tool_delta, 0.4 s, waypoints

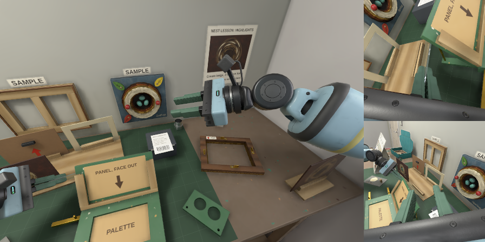R -11 196 333, -93 29 23, 14 -29 95, 34. L -376 414 267, 45 56 70, 34 62 -71, 2. Base. Camera 522, 0 59 81, 100 0 0

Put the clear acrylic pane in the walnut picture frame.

R500500500 L511450489479500479498 B500500500
